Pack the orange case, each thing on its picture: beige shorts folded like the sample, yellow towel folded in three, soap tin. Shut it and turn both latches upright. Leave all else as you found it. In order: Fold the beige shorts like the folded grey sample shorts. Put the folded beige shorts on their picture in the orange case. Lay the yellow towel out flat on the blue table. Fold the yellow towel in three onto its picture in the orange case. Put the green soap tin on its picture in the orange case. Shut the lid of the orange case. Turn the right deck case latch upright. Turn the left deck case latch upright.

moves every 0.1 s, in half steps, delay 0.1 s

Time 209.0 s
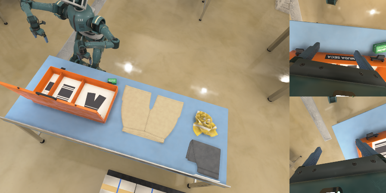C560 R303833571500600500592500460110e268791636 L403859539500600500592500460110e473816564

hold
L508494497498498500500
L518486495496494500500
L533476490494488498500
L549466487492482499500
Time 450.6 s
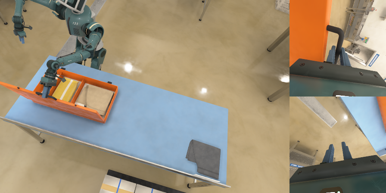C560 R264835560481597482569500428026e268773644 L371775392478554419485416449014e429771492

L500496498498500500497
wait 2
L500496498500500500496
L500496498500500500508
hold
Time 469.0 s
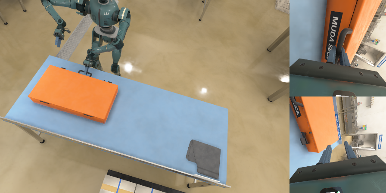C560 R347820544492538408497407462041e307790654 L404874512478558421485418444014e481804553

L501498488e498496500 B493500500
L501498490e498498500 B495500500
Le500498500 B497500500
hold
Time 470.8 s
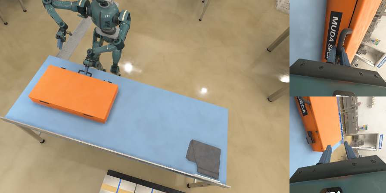C560 R348831547492538408497407462041e308800657 L404874512478558422485418444014e483808555

R500538502e500538500 Le506512498
R500540500e500536500 Le506510500
R500544500e500540498 Le506514500
R500542500e500540500 Le508514499
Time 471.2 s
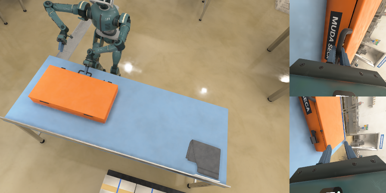C560 R348840547492538408497407462041e308808657 L404874512478558421485418444014e484810555

R500542502e500540500 Le508512501
R500544502e500542500 L500496500e508516501
R500544500e500544500 Le508518501
R500544500e500546500 L498496498e508518501
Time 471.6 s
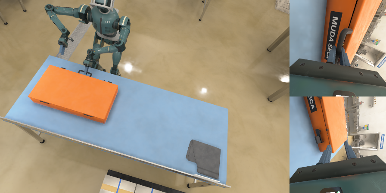C560 R348849547492538408497407463041e308817657 L404874512478558422485419444014e486814555

R500540500e500542500 Le506516502
R500534500e500534500 Le506514502
R500532500e500532500 Le504512504
R500534502e500536500 Le506514504
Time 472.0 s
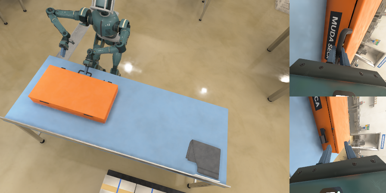C560 R348858547492538408497407463041e308826656 L404874512478558422485419444014e487818555

R500538502e500538500 Le506516504
R500538500e500538500 Le506518504
R500536500e500540500 Le506518504
R500532500e500536500 Le504516504
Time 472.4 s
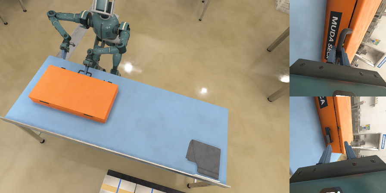C560 R348866547492538408497407462041e308834657 L404874512478558422485419444014e489821556

R500530500e500532500 Le504516504
R500528500e500532500 Le504516506
R500524500e500530502 Le504516506
R500520500e500524500
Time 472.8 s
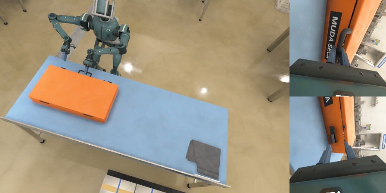C560 R348872547492538408497407462041e308841657 L404874512478558422485419444014e490825557

R500516500e500518500
R498514500
R498510502 L498500498
R500506502e500504500 Le502504500
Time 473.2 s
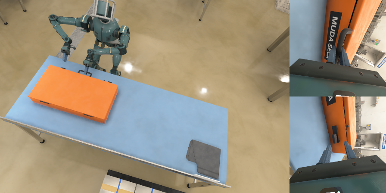C560 R348875547492538408497407463041e308845657 L404874512478558422485419444014e490827557

L498500498
hold
hold
hold
R499504492 L498500498498500502504
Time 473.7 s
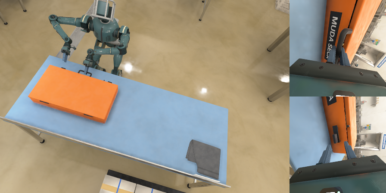C560 R348876547492538408497407462041e308846657 L404874512478558422485419444014e490827557

R499508486500500500497
R498514478 L498502498
R496516472 L498504496500500500500
R498518470
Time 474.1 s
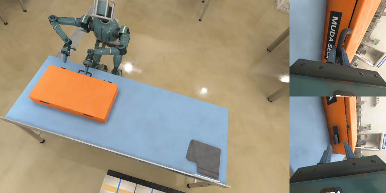C560 R348877544492538408497407462038e308846654 L404874512478557421485418444014e490828557

R498518470 L498504496
R498518470 L498504496
R496520470 L498506496
R496520470500502500500e504518474 L498506496
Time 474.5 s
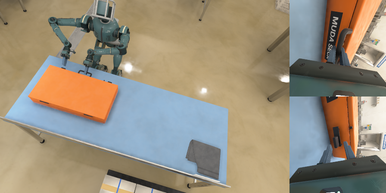C560 R348881538492538408497407462038e309847648 L404875512478557421485418444014e490828557

R498518470e504530478 L498508496e498504500
R498516476e505532484
R497510484e503520490 L498510494
R497506492e502512496
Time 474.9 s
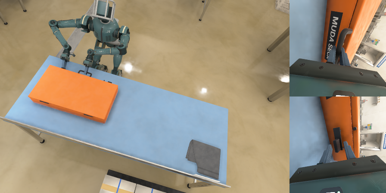C560 R347885532491538408497407462038e310852643 L404875512478557421485418445014e490828557

Re500504500
hold
R500500498
R500502498
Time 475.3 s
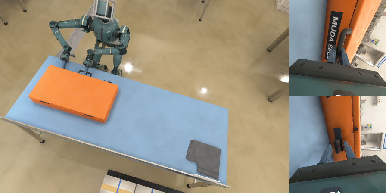C560 R347885531491538408497407463038e310853642 L404875512478557421486418445014e490828557

hold
R500502498
hold
R500502498
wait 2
R500502498500500500496
hold
R498502498500500500496
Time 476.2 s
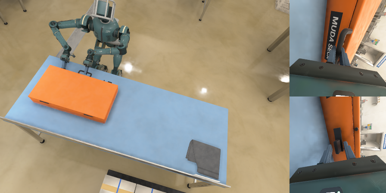C560 R347885530491538408497407463033e310853642 L404875512478557421486418445014e490828557

hold
R500500500500500500496
R500500500
R500502498500500500496
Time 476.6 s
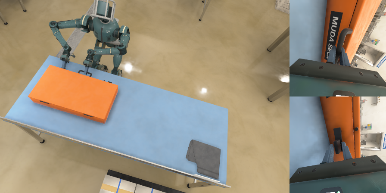C560 R347885530491537408497407463025e310853642 L404875512478557421486418445014e490828557

R498502498
R500500498500500500496
hold
R500500498500500500496
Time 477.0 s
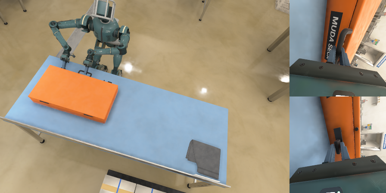C560 R347886530491538408497407463018e310853642 L404875512478557421486418445014e490828557

hold
R500502498500500498496
hold
R500502498502500500505
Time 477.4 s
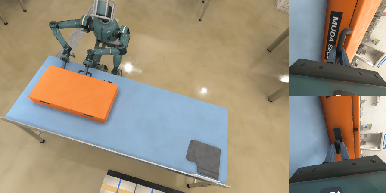C560 R347885530491537408496407463017e310853642 L404875512478557421486418445014e490828557

hold
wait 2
R500500498502498502500
R500500498502498506500
R500498498503496512500
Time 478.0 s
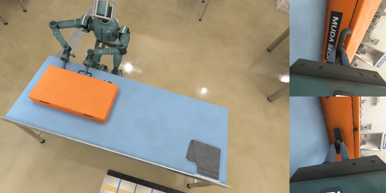C560 R347885531491537408497407463017e310853642 L404875512478557421486418445014e490828557

R500496498503494516500
R500496498503494520500
R500496496504494522500
R500494496504494524500
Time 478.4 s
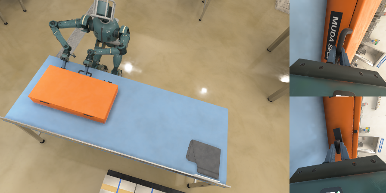C560 R347884531490537408509408462017e310852641 L404875512478557421486418445014e490828557

R500492496504492524500
R500494496504492522500
R500494494504494522500
R500494494504494524500
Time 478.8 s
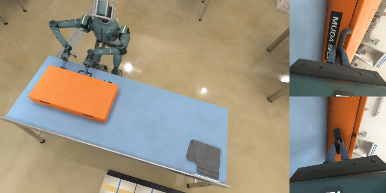C560 R348882531489537408526412461016e310850640 L404875512478557421486418445014e490828557

R500492494504494524505
R500492494504494524500
R500494494504494524500
R500492494504494522500
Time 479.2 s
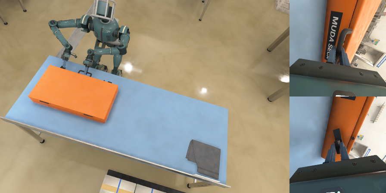C560 R348880530486538408543419460015e311849639 L404875512478557421486418445014e490828557

R499492492504494524500
R499492492504494524500
R499492492504494524500
R499492492504494524500
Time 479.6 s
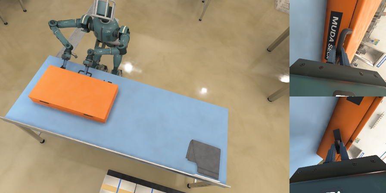C560 R350879530485538409558429461015e311847637 L404875512478557421486418445014e490828557

R501490492504494524505e507482485
R501490492504496524500
R501490492504496524500
R501490492501496520500
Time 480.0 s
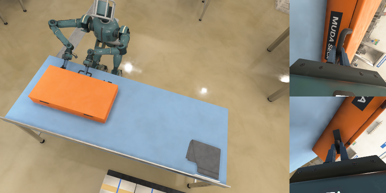C560 R351878530482539409572442461014e312844635 L404875512478557421486418445014e490828557

R501492492501496518500
R499492492501496514500
R499492492501498510500
hold
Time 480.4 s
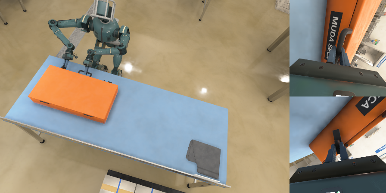C560 R352877529481539410580453463014e313842633 L404875512478557421486418445014e490828557

hold
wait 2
R497494492498500504500
R499492492499498508500
R499492492501498510500
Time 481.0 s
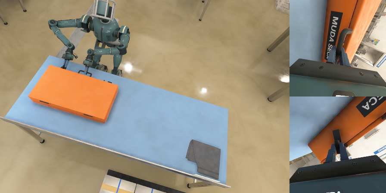C560 R352877529480539410582456463013e313842633 L404875512478557421486418445014e490828557

R501492492501498512505
R503490492501498516500
R503490492501496518500
R503490492501496516500
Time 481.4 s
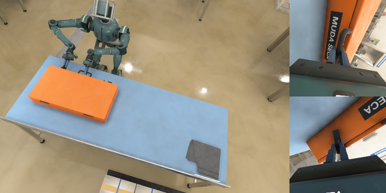C560 R353876529479539410587466465013e314840631 L404875512478557421486418445014e490828557

R505490492501496516500
R505490490501496518500
R505490490501494518500
R505490490499494516500e509482489
